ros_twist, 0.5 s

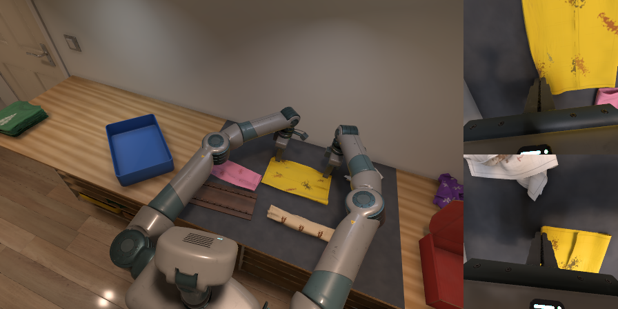R 809 -190 913, 1 0 -100, -99 -10 -1, 3. L 787 41 913, 0 0 -100, -99 -11 0, 3. Base. Camera -41 -122 1820, 60 30 -74, 49 -87 3

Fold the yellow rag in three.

right_twist: {linear: {x: -0.010, y: -0.003, z: 0.046}, angular: {x: 0.03, y: -0.26, z: 0.00}}
right_gripper: {position: 0.005}
left_twist: {linear: {x: -0.017, y: -0.002, z: 0.048}, angular: {x: 0.02, y: -0.27, z: 0.00}}
left_gripper: {position: 0.005}
cmd_vel: {linear: {x: 0.000, y: 0.000}, angular: {z: 0.000}}
